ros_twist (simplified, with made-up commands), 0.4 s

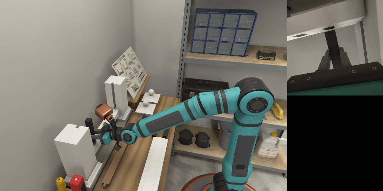R 542 562 916, 68 69 -26, -71 70 1, 26. Base. Camera -238 686 1637, 73 -41 -54, -50 -87 -1

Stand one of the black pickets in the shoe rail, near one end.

twist: {linear: {x: 0.002, y: -0.001, z: -0.047}, angular: {x: 0.00, y: 0.00, z: 0.00}}
gripper: {position: 0.000}
cmd_vel: {linear: {x: 0.000, y: 0.000}, angular: {z: 0.000}}
